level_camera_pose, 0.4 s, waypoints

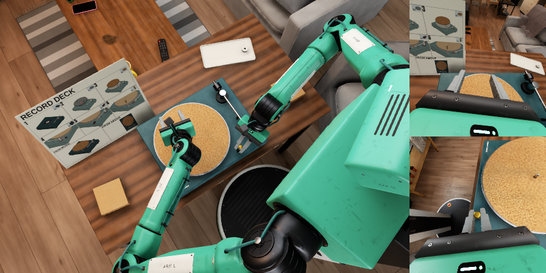R 137 1117 300, -38 82 -44, -76 0 65, 14. L -118 1047 395, -32 55 78, 92 0 38, 60. Base. Camera 1247, 0 96 29, 100 0 0
R534779325462582456424500565014 L470762349468555578592500538060 B500500500

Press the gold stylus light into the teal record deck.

R534780325462582456424500565000 L470762349468555577592500538060
